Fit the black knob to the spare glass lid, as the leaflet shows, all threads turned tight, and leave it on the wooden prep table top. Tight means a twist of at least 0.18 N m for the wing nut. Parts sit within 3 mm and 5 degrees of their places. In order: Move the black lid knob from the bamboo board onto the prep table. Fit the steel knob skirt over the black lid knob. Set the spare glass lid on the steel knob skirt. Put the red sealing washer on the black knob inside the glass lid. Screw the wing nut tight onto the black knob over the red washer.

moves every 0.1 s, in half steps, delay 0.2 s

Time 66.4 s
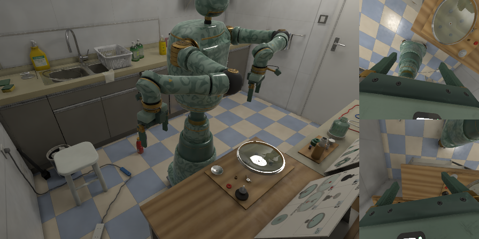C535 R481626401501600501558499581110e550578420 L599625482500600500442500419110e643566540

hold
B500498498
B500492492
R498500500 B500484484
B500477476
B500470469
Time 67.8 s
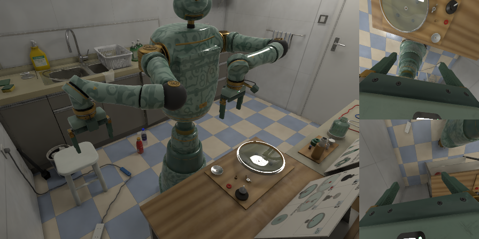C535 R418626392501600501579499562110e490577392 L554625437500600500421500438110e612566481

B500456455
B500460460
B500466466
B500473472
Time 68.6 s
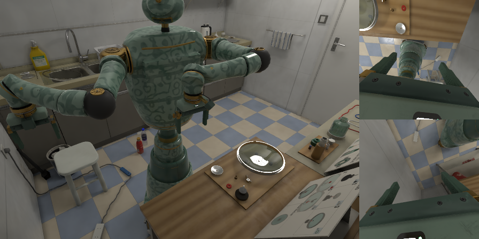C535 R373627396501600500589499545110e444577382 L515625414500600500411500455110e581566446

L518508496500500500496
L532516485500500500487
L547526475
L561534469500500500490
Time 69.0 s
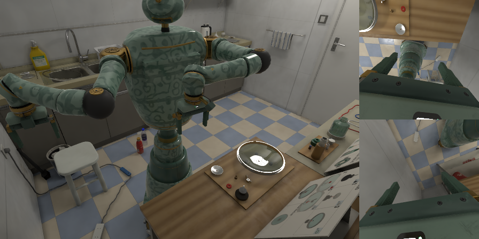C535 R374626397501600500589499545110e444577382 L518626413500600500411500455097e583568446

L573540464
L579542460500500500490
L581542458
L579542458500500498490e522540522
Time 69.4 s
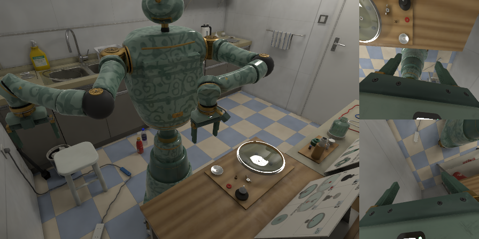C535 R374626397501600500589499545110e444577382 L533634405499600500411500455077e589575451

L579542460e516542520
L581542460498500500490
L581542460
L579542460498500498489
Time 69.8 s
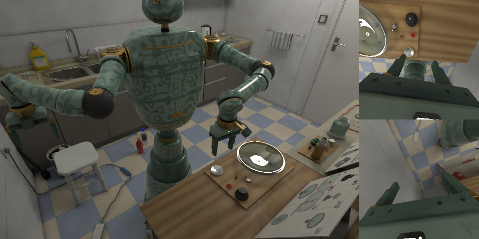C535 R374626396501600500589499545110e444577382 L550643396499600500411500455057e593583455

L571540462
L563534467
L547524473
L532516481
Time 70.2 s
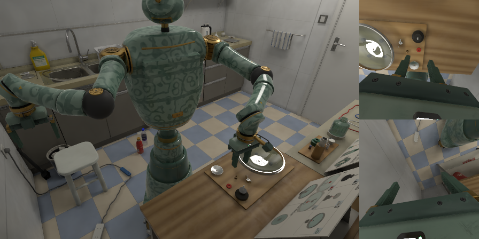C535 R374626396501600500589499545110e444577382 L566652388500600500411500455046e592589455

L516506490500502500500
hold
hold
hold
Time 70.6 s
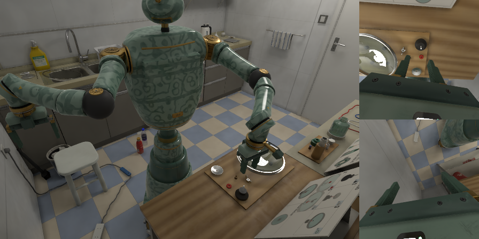C535 R374626396501600500589499545110e444577382 L570654386499600501410500456046e591590455

hold
hold
L498498500
L496498500
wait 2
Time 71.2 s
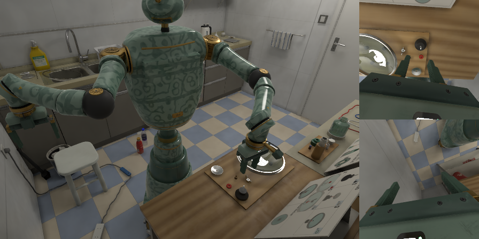C535 R374626396501600500589499545110e444577382 L570654385500600500410500456046e591590454

hold
R500504500 L500504502
R500516500e500520498 L500518502e504524502
R500534500e500538494 L500536500e506548500
R500548500e498552492 L500550500e508562500
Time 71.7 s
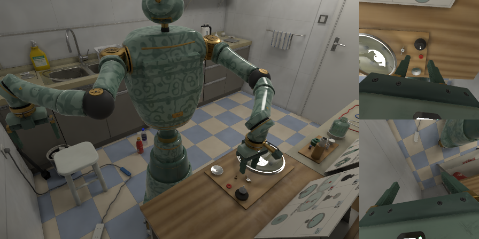C535 R374628396501600500589499545110e444579382 L569656386500600500410500456046e591592455

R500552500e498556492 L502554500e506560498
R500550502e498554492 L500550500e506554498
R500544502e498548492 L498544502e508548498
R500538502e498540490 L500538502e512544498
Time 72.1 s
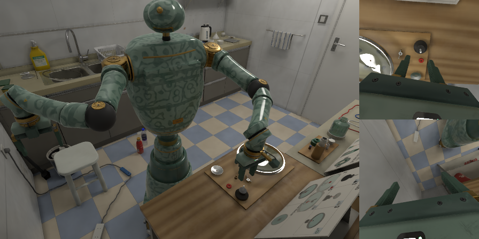C535 R374639396501600500589499545110e443591380 L569667385500600500410500456046e592604454

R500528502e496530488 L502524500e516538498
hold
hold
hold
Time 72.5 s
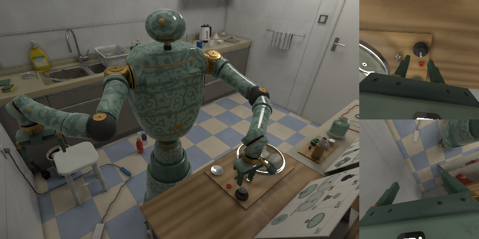C535 R374645396501600500589499545110e443597378 L570673385500600500410500456046e595612454

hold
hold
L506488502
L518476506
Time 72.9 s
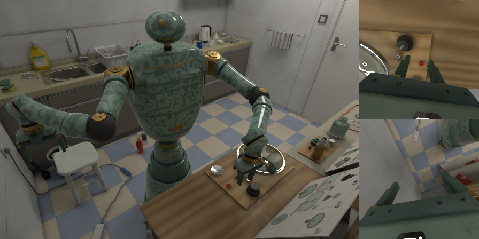C535 R374645397501600500589499545110e443597379 L570672385500600500410500456046e594612454

L540490509
L558512513
L556522513
L542518511
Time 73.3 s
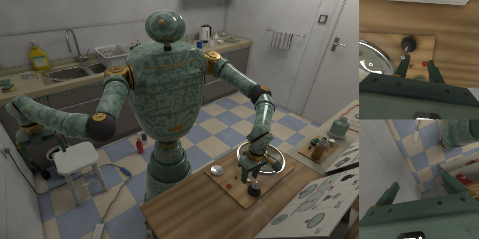C535 R374645397501600500589499545110e443597379 L577671387500600500410500456046e598611457

L522510508
L506502502
hold
hold
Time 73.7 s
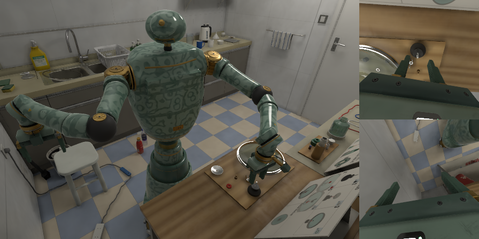C535 R374645397501600500589499545110e443597379 L583674388500600500410500456046e600612459

L504518502
L506536504
L506548504
L502550502
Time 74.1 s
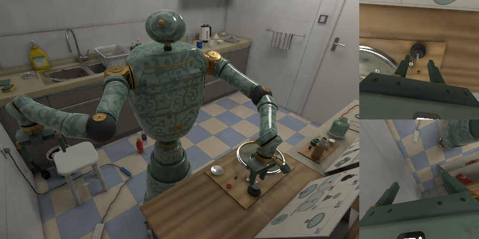C535 R374645397501600500589499545110e443597379 L584677389500600500410500456046e599614459

L500542500
L500530500
L498516500
L500506502
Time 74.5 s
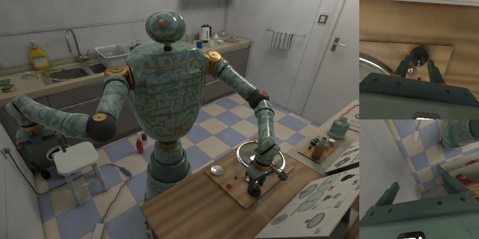C535 R374645397501600500589499545110e443597379 L584686388500600500410500456046e597618459

hold
L500498502498500498481
hold
L500500500500498500500
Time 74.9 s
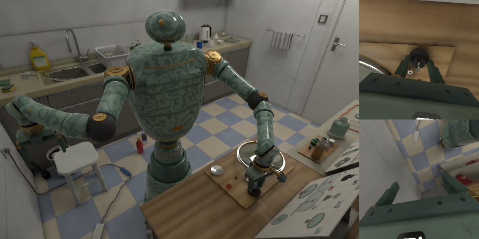C535 R374645397501600500589499545110e443597379 L584687389500600500410500456031e597619459

hold
hold
hold
L496480500
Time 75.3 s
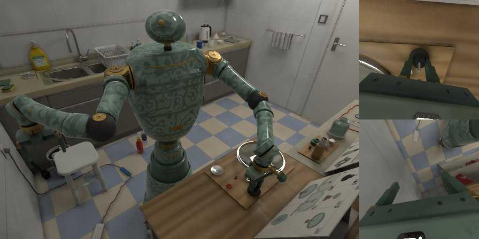C535 R374645397501600500589499545110e443597379 L584687389500600500411500455031e597619459

L488464498
L458466493
L426482488
L402496482
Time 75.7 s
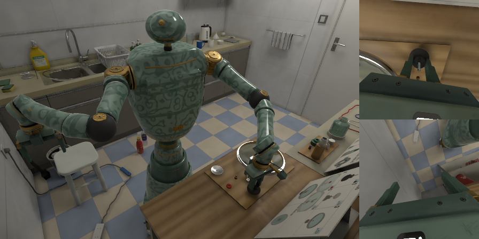C535 R374645397501600500589499545110e443597379 L580682388500600500411500455031e597617458

L396506480
L394510480
L394510480
L394510480
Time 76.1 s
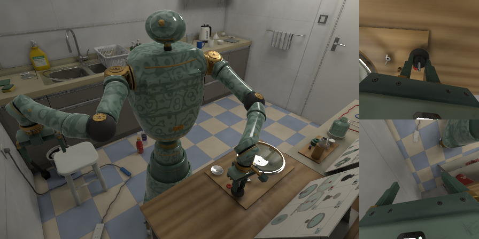C535 R374645397501600500589499545110e443597379 L559683384500600500411500455031e587618450

L396510480
L394510480
L396510482
L402508482
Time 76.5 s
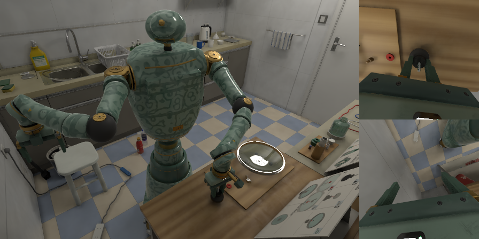C535 R374645397501600500589499545110e443597379 L536685380500600500411500455031e570619443

L412508484
L432506487
L454504493
L478506496
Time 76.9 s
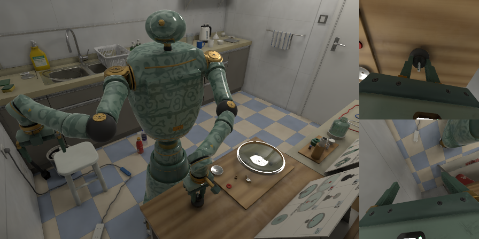C535 R374645397501600500589499545110e443597379 L518687376500600500411500455031e552619438

L494510498
L500512500
L500512502
L500508502
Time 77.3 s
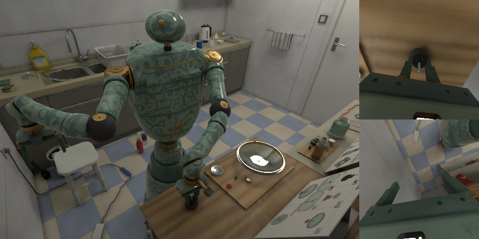C535 R374645397501600500589499545110e443597379 L515689376500600500411500455031e548619438

hold
hold
L500508502500500500519
hold
hold
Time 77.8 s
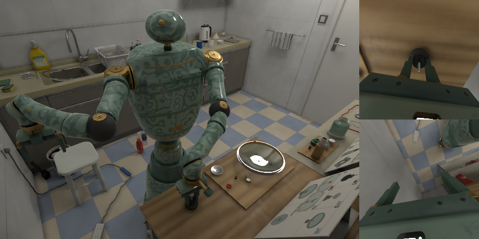C535 R374645397501600500589499545110e443597379 L515689375500600500411500455031e548619438

hold
hold
hold
hold
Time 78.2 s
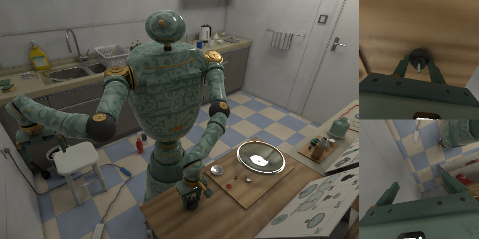C535 R374645397501600500589499545110e443597378 L515690376500600500411500455050e548620439

L500482500
L500460502
L506436506e540472493
L514428516500500500505
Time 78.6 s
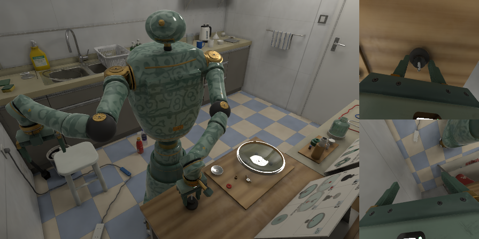C535 R374645397501600500589499545110e443597379 L515686376500600500411500455050e550619438

L533446541
L551472567502500500508
L564490581
L566498583502500500504
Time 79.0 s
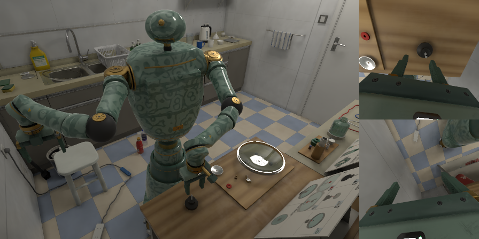C535 R374645397501600500589499545110e443597379 L521675383500600499411500455058e567615440

L566502583
L566502585502500500507
L566500585
L564502583
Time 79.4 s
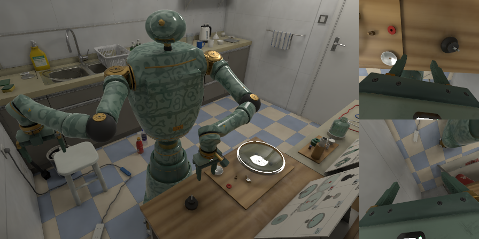C535 R374645397501600500589499545110e443597379 L535675400500600499411500455069e588616450

L560504577
L551508567
L533518543
L514526522
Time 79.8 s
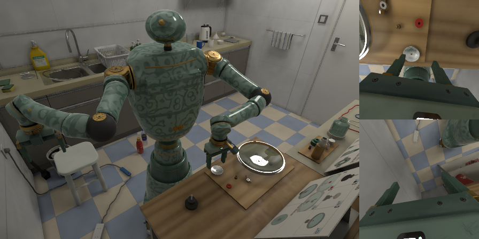C535 R374645397501600500589499545110e443597379 L547676416500600499411500455069e602615463

L504520508
hold
hold
hold
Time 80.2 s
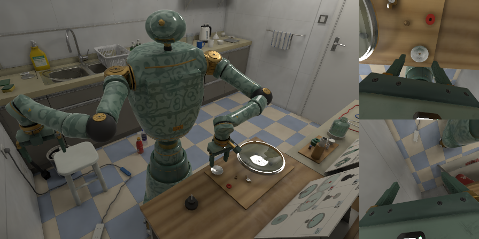C535 R374645397501600500589499545110e443597379 L549680419500600500411500455069e604617466

L498516500
L496534500
L496548502
L496548502
L498540502
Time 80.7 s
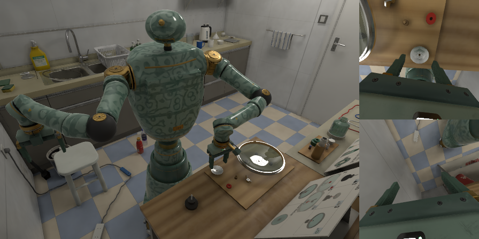C535 R374645397501600500589499545110e443597379 L549684419500600500411500455069e602621467

L500530500
L500516500
hold
hold
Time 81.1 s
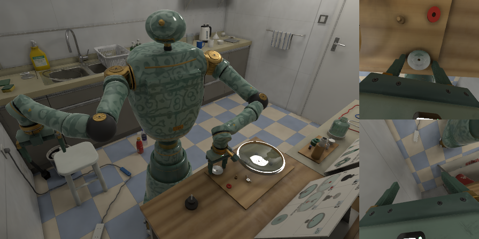C535 R374645397501600500589499545110e443597379 L548693419500600500411500455069e600625468

L500498500500500500483
hold
hold
hold
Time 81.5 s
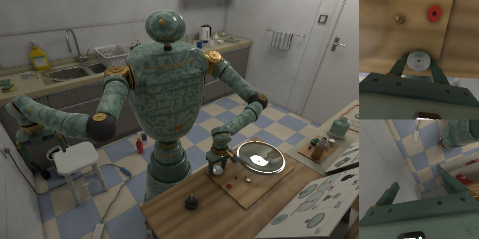C535 R374645397501600500589499545110e443597379 L548693419500600500411500455056e600625468

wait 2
R494484514506504502500 L500480502
R489468532512506504500 L500458500
R485448550518510508500 L496436494
R485432562524512513500 L490426482
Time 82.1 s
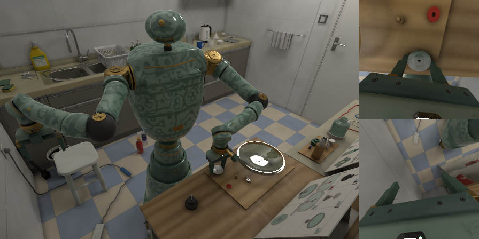C535 R373642399499600504590499543110e442596378 L548688419500600500411500455056e601623467

R487418566528512515500 L473438457e479470456
R493410568530512517500 L458460431
R499404566530512519500 L448482415
R505402562530510521500 L446494411
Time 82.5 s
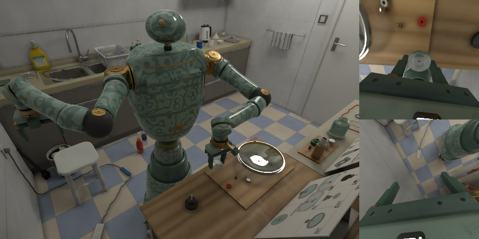C535 R370625413490597523594501535110e441592378 L543676410500600501411500455056e597616458

R513400558530510521500 L446498411
R521400556531510523500 L446500411
R529400549531508523500 L446500411
R535402543531508523500 L446500411
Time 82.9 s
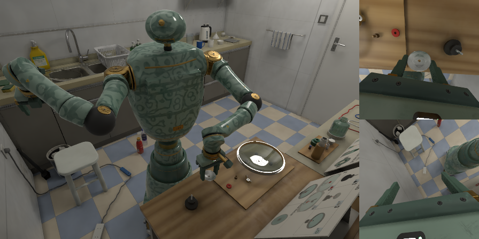C535 R372604425477587544595510530110e444590378 L532675391500600501411501455056e580615445

R541410537527508523500 L450500417
R541420531522506522500 L456500425
R533440523518504518500 L467500443
R524460515514504512500 L477500462
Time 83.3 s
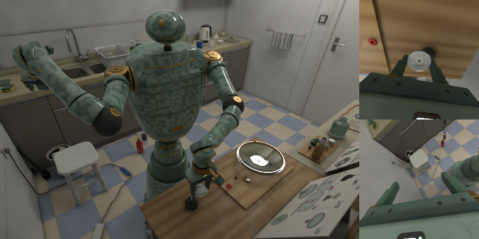C535 R380585433466572560594521528110e450591379 L521675374500600501411501455056e556612437

R512480508 L490500480
R504492504
hold
hold
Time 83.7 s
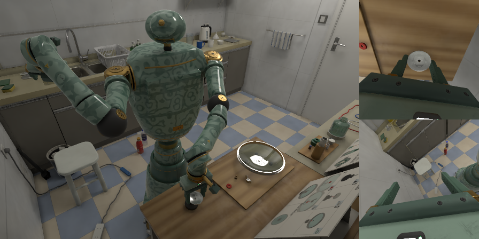C535 R383580434463567565593524528110e452593379 L518675369500600500411500455056e545610435

hold
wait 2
R498498502
hold
hold
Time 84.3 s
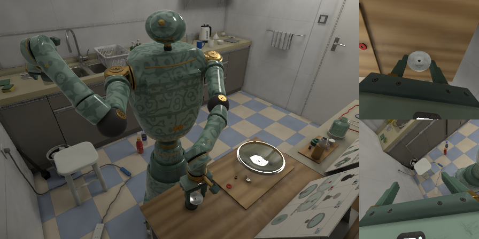C535 R383580435464567565593524528110e451593379 L518676369500600500411500455056e545610435

R500500502
hold
L496500508
L489502524
L485504534
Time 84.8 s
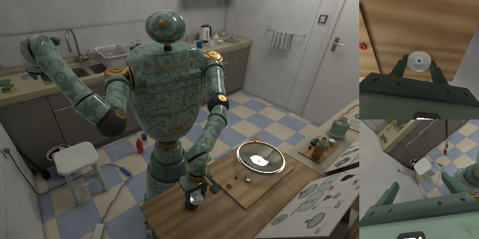C535 R383580435464567565593524528110e451593379 L518676369500600500410500455056e546611435

L487504532
L490504522
L494508512
L498510504
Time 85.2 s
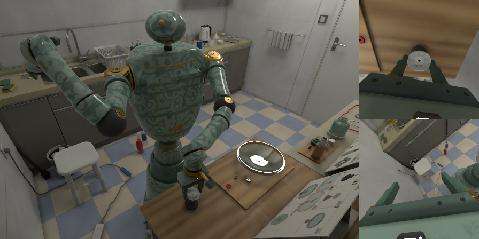C535 R383580435464567565593524528110e451593379 L515677375500600500411500455056e553614437

L500510502
L500512502
L500518500
L500522500
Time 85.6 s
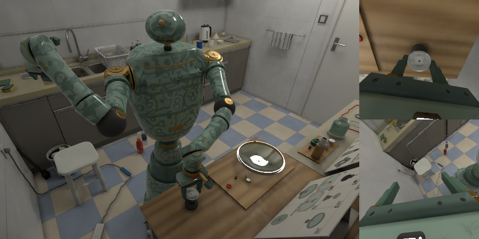C535 R383580435464567565593524528110e451593379 L515679376500600500411500455056e552615437

L500524502
L500522502
L500518500
L500510500
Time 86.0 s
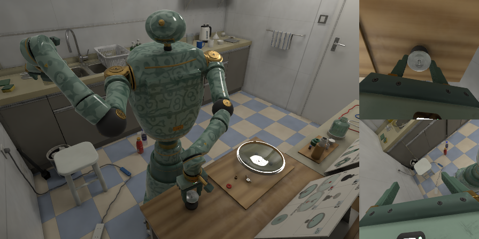C535 R383580435464567565593524528110e451593379 L515684376500600500411500455056e551617438

L500504500
hold
hold
L500500502500500500514
hold
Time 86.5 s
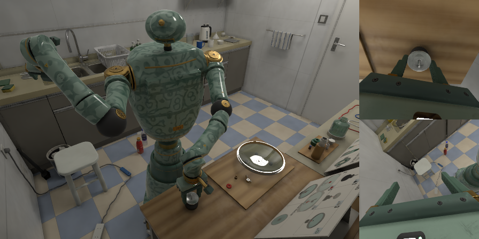C535 R383580435464567565593524528110e451593379 L515686376500600500411500455056e550618438

hold
L500500500
hold
hold
hold
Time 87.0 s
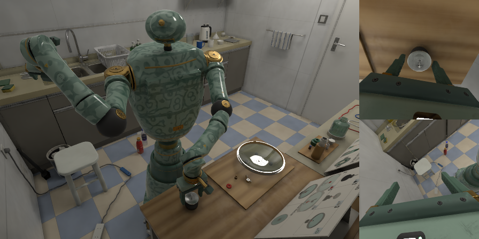C535 R383580435464567565593524528110e451593379 L515686376500600500411500455070e550618438

R512482506504502506500 L500484500
R528464511510504512500 L502468502
R548446517516506518500 L510456506
R562434519520508522500 L522452514500500500496
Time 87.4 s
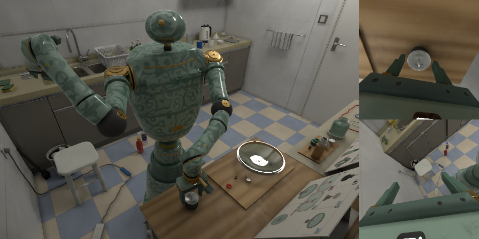C535 R386576436462563568592527528110e453594380 L515683376500600500411500455070e551617438

R576428518523512526500 L545460525
R586428514523514528500 L563476539500502500496
R596436510521516528500 L573488544
R602444508521518528500 L575496544500502500497
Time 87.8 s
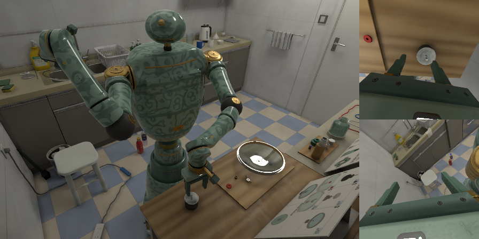C535 R401562439457544579588539526110e459599381 L523675380500600499410500456062e566615440

R606456504519520528500 L575498544502502500500
R610466500517522528500 L575500546502502500496
R614478496515526528500 L575498546
R616488493513528526500 L575498546502502500497
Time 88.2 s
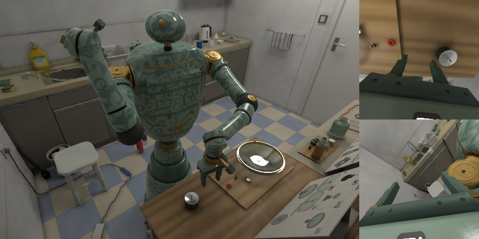C535 R423552439461525589582553521110e464607385 L539674390500600499410500457055e583616447

R616500491511528526500 L575498544
R614512490509530526493 L575500544502502500496
R614522488505532524500e492544516 L573500544
R612530488502532522493e488540514 L573498544500502500497
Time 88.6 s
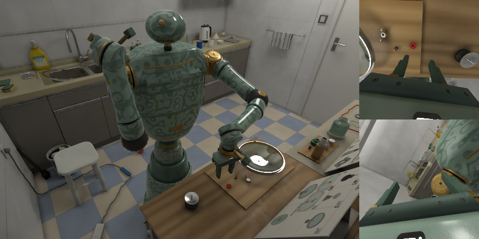C535 R447552437475511596573567511103e464618388 L555674399500600499409500458048e597615458

R610538486503532524500e478540512 L573498544
R608548484501534524492e470540509 L575500546502502500496
R604554484498534522500 L573498544
R600560484498534520493 L573498544502502500497
